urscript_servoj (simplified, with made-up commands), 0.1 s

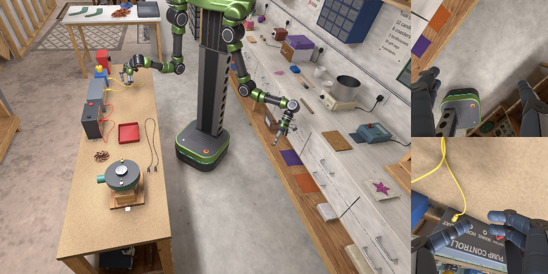R joints 20 -3 123 -43 -85 -104, 461 -451 951, 36 -22 -91, 17 97 -17, 25, tips 0 -22 130, 12 20 130, -12 20 130. L joints 83 22 78 44 -95 92, 227 740 848, 8 6 -100, 99 -15 7, 126, tips 0 75 145, 12 -74 147, -12 -74 147. Torso joints 638. Base. Camera 1495 877 1972, -62 -35 -70, -53 84 5
right: servoj([0.3519, -0.0582, 2.1506, -0.7574, -1.4890, -1.8136])
right: rq_move(205)
right: set_thumb([0.000, -0.022, 0.130])
right: set_index([0.012, 0.020, 0.130])
right: set_middle([-0.012, 0.020, 0.130])
left: servoj([1.4566, 0.3843, 1.3532, 0.7713, -1.6662, 1.6142])
left: rq_move(0)
left: set_thumb([0.000, 0.075, 0.145])
left: set_index([0.012, -0.074, 0.147])
left: set_middle([-0.012, -0.074, 0.147])
set_torso([0.638])
set_base([0.000, 0.000, 0.0000])

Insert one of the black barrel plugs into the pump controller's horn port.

right: servoj([0.3320, -0.0637, 2.1593, -0.7543, -1.4839, -1.8204])
set_base([0.000, 0.000, 0.0002])
